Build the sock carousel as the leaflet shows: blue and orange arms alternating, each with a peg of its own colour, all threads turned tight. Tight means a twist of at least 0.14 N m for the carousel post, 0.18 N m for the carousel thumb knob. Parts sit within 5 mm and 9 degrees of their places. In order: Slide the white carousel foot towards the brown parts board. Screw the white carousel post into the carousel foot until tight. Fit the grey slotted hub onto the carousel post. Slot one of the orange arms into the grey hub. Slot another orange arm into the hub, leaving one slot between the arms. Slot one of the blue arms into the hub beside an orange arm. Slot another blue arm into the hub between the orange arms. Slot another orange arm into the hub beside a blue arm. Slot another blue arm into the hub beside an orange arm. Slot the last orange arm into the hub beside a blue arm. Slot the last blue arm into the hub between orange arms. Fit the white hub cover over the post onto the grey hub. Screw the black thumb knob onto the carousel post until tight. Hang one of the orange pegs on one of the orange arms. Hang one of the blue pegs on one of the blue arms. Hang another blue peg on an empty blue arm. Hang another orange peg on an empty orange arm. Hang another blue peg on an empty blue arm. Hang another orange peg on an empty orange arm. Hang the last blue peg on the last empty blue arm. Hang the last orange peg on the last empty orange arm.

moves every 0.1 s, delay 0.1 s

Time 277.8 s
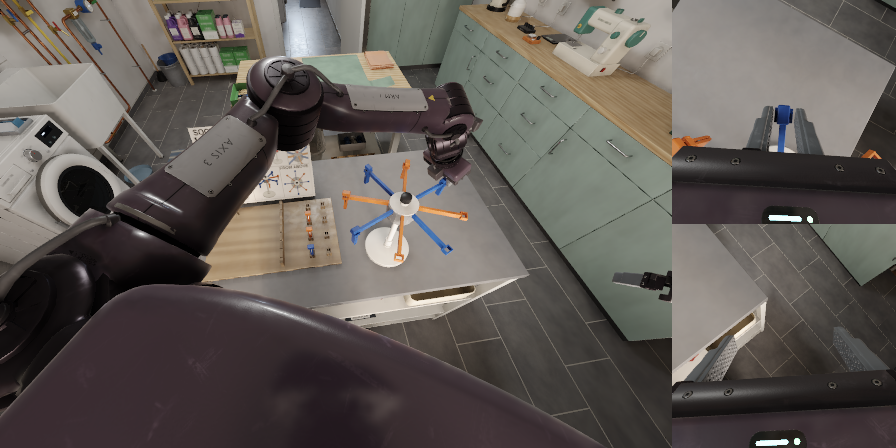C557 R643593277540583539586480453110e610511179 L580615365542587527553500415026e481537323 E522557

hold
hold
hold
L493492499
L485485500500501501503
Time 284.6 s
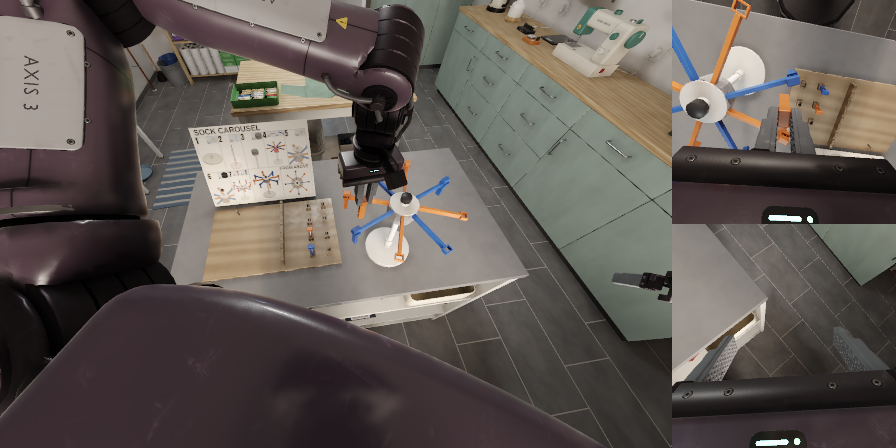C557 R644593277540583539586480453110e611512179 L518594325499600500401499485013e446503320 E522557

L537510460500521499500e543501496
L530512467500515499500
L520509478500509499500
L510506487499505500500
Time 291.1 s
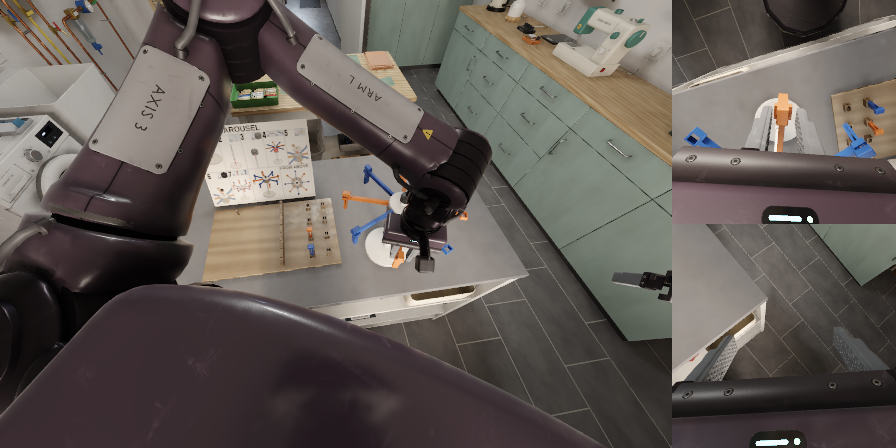C557 R643593277540583539586480453110e610512179 L537615304500600500403500523026e472512320 E522557

L458486497500512502500e469484501
L446492500499518502500e460485501
L440499505499522503500
L441507513498524504500
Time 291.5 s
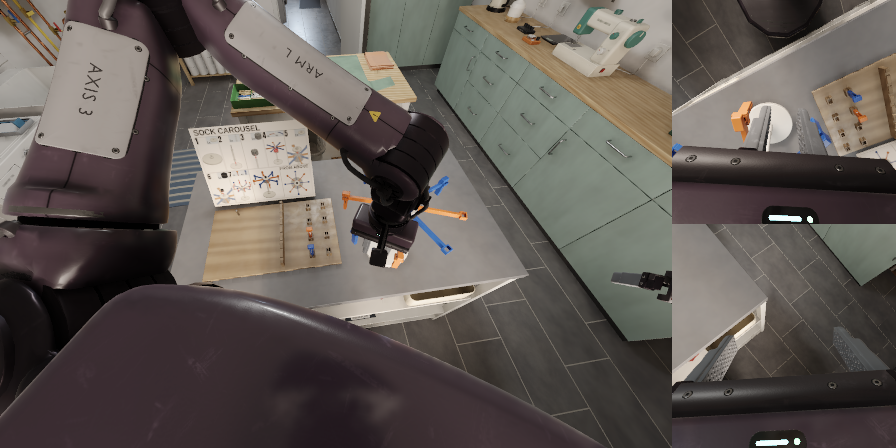C557 R643593277540583539586480453110e610512179 L518610304497600500410498544029e458506321 E522557

L446514519498525504500
L453523524498527504500
L459530527497528504500e477520508
L465537529496528504500e478539515
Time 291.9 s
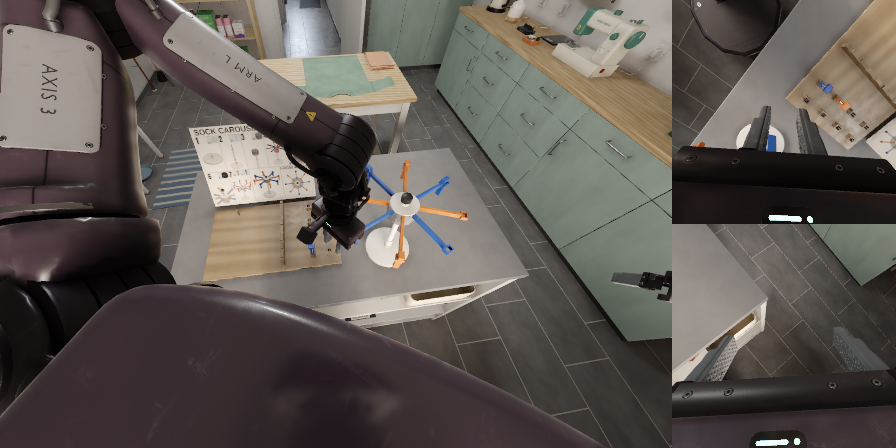C557 R644593277540583539586480453110e611512179 L496618314491600499434495575029e441507322 E522557

L468543531497527504500e482546516
L472547531497525503500e489542512
L478547529497522503500e496540510
L484542523498518502500e497537507
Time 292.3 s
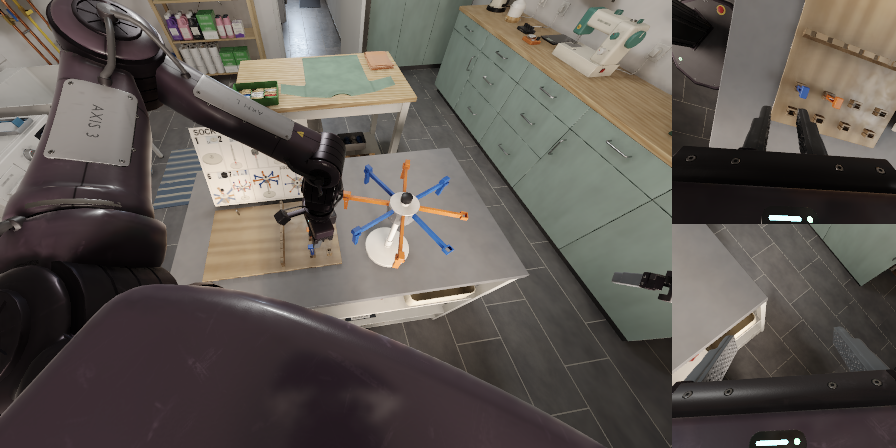C557 R644593277540583539586480453110e611512179 L483638327485599497468498595029e433524327 E522557

L489534518498513501500e497533504
L493524512499508501500e500523503
L496514507500504500500e502513502
Re503501503 L498507503e501507500
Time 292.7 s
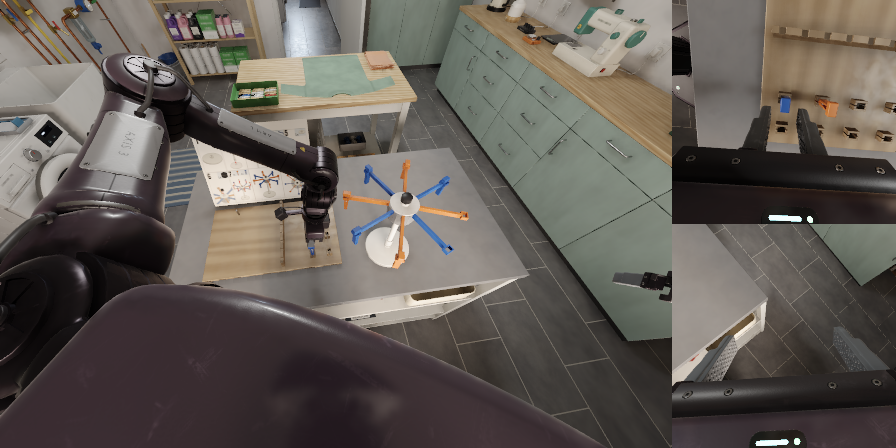C557 R644594277540583539586480453110e611512179 L479652334482598497485500599029e432539329 E522557

Le500504500
hold
hold
hold
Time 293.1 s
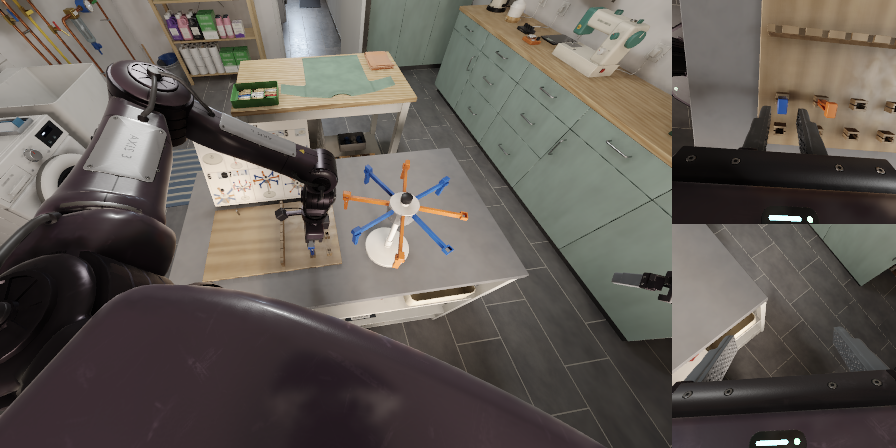C557 R644593277540583539586480453110e611512179 L479653335483598498486500599029e432540330 E522557

hold
hold
L500500499
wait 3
L499507499
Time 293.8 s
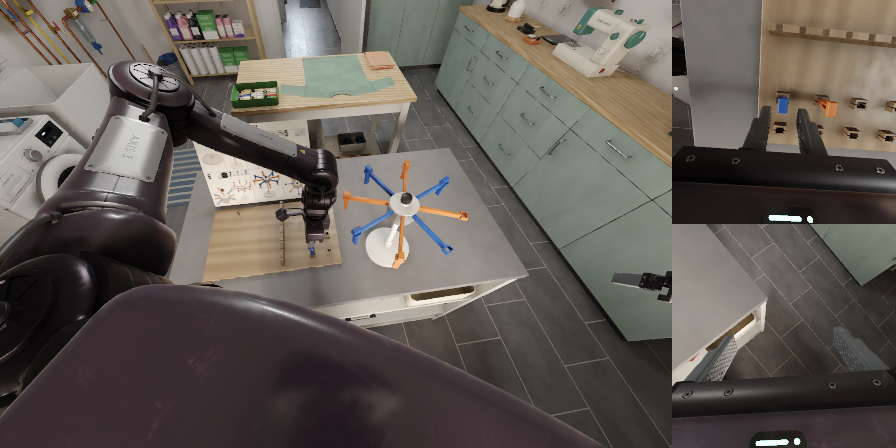C557 R644593277540583539586480453110e611512179 L479653335483598498486500599029e432540330 E522557

L499515499e504515501
L498520499e501521500
L498521499e502518500
L499516499
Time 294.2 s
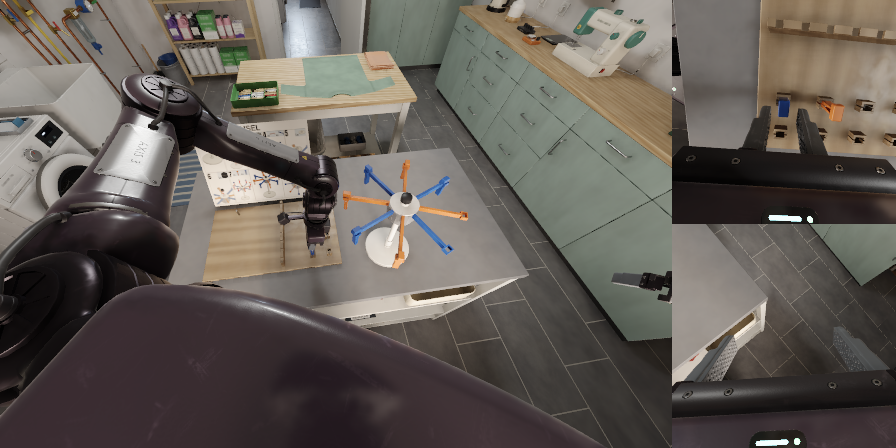C557 R644593277540583539586480453110e611512179 L479659335482598497486500599029e432546330 E522557

L498509499
L499504499
hold
hold
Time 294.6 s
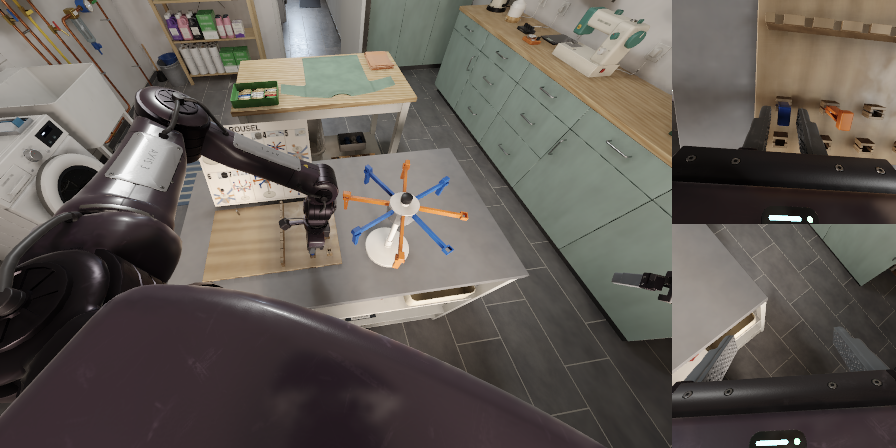C557 R644593277540583539586480453110e611512179 L479664335483598497486500599029e434549330 E522557

L499499499500500500471
hold
L499500500
hold
hold
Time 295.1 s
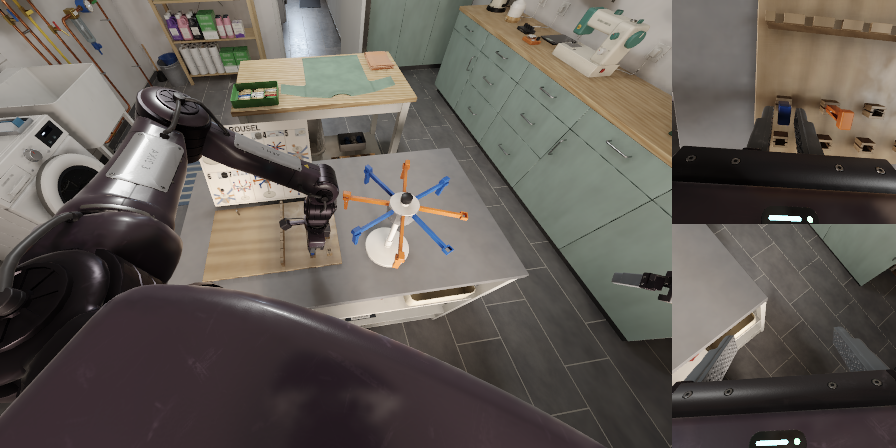C557 R644593277540583539586480453110e611512179 L479664335482598497486500599013e434549330 E522557

hold
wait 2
L498490499
L499478498
L503464495501495499500
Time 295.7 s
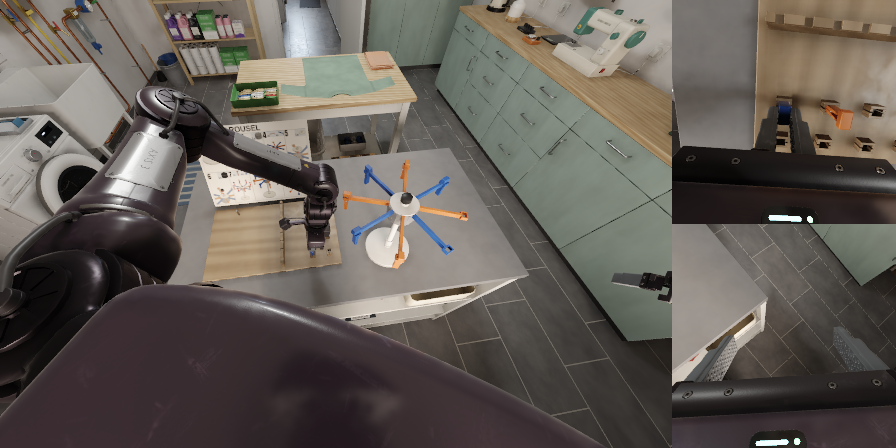C557 R644593277540583539586480453110e611512179 L479661335483598498486500599013e432546329 E522557

L507452491501489499500
L512444486501484499500e494471498
L515441482502479498500e501458496
L518440479502474498500e504454494
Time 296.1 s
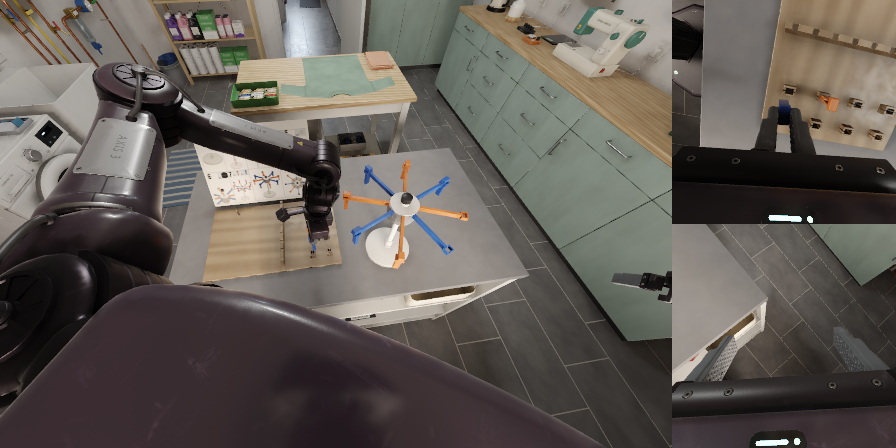C557 R644593277540583539586480453110e611512179 L483642331485599497471499596013e429538329 E522557

L520440478501471498500e505456491
L523440478500469498500e507456489
L525442479500468498500e509457486
L529446480500467498500e513458484
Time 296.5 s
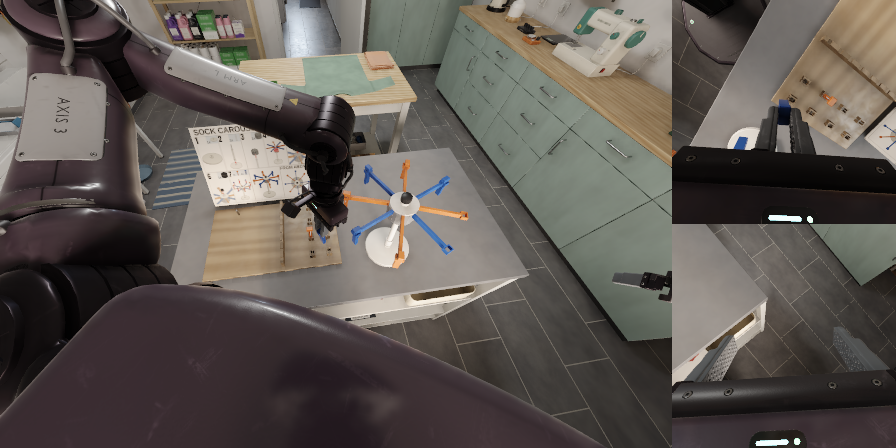C557 R644593277540583539586480453110e611512179 L493612321491599494429498571013e431513323 E522557

L533452481499467498500e516468487
L539461483499469498500e522482494
L543470486499471499500e529486496
L548481490498472499500e537489497
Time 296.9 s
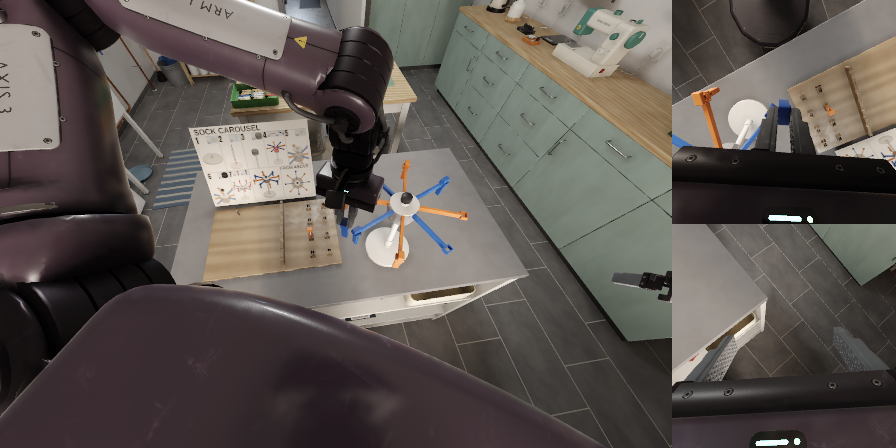C557 R644593277540583539586480453110e611512179 L507594314497600491406500535013e437504320 E522557

L553491492498471499500e542497500
L559500494498471499500e548508504
L562507496498471499500e552515503
L563513497497472499500e554519500
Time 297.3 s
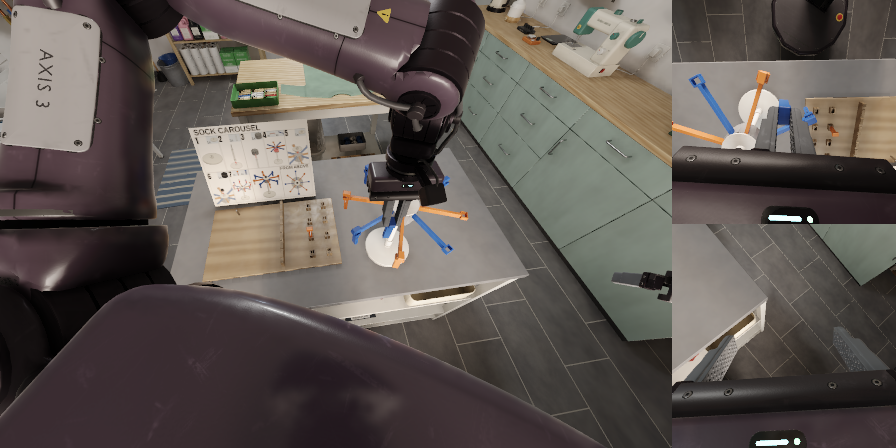C557 R643593277540583539586480453110e611512179 L535590310503599487401501486013e462504319 E522557

L561516498497475499500e553522496
L554516499498480499500e548521492
L544514500499485499500
L529510501500490499500
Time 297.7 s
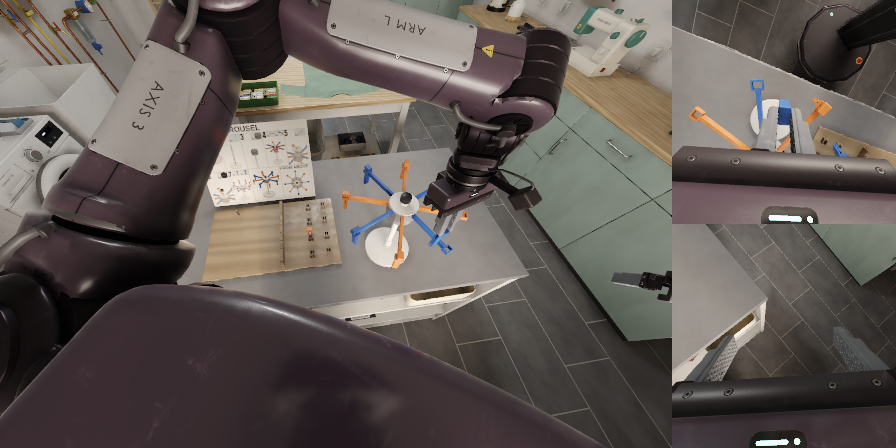C557 R643593277540583539586480453110e610512179 L558596309507599485411499455013e478511317 E522557

L516506501500495499500
L506502501
hold
hold
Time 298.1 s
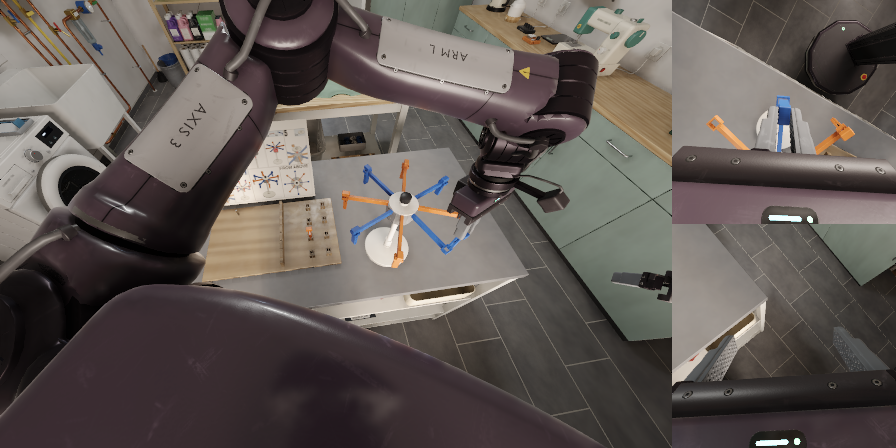C557 R643593277540583539586480453110e610512179 L568599310509598485415500447013e486515314 E522557

hold
L498500499
hold
L498501499
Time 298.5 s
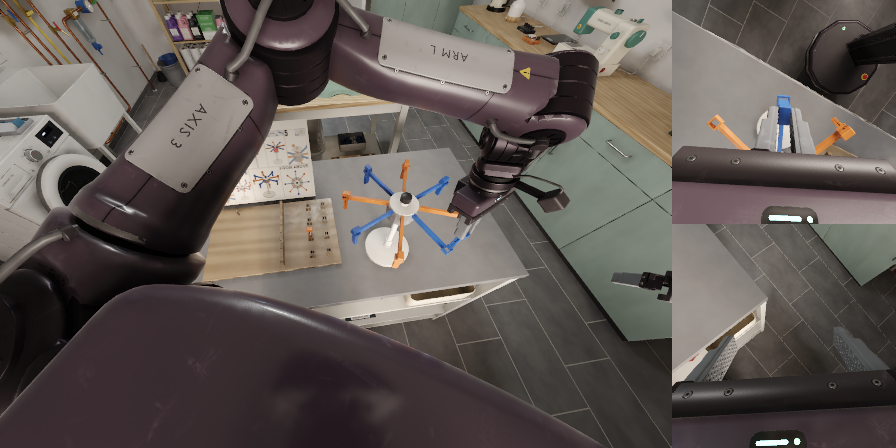C557 R643593277540583539586480453110e610512179 L568599310509598485415500447013e486515314 E522557

L498505500
L498508500
L498510499
L498508499
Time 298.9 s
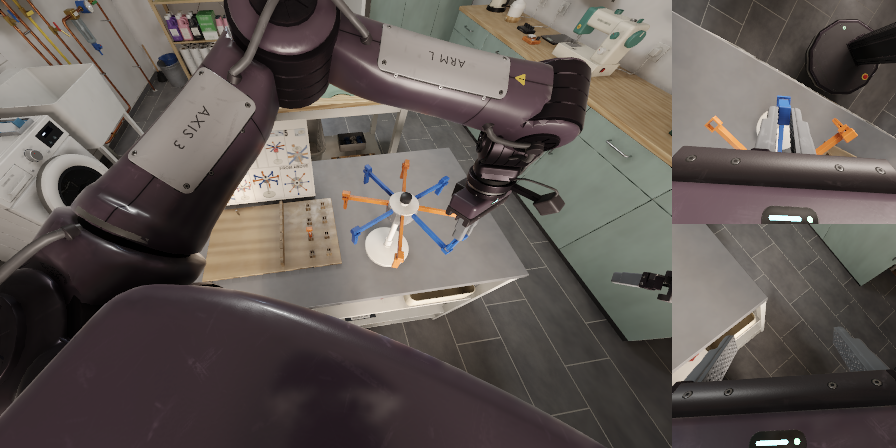C557 R643593277540583539586480453110e610512179 L568602310509598485415500447013e487517315 E522557

L498504499500499500500
hold
hold
L498505499
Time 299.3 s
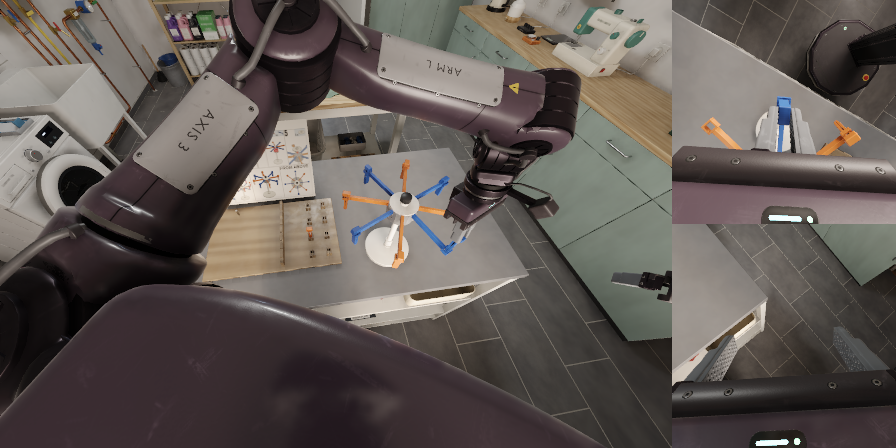C557 R643593277540583539586480453110e610512179 L568603310509598485416500446013e487517315 E522557

L498509499
L498515499
L498520498
L498524498
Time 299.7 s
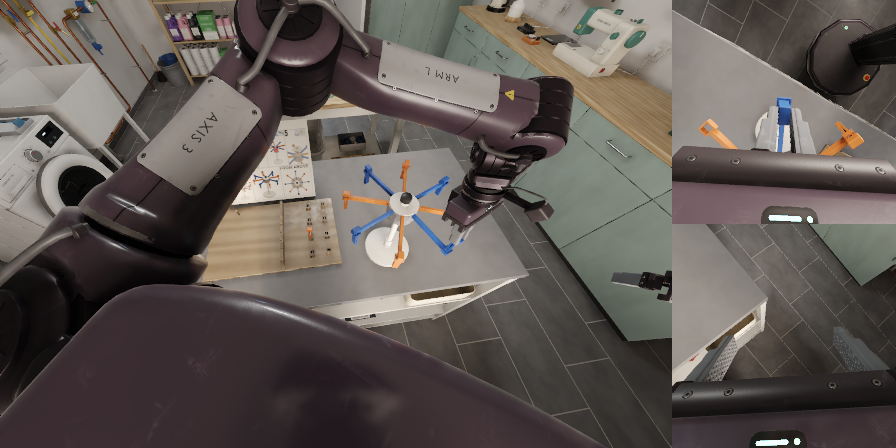C557 R643593277540583539586480453110e611512179 L568607310509598485416500446013e488519316 E522557

L498524498
L498522499
L499519499
L498514498
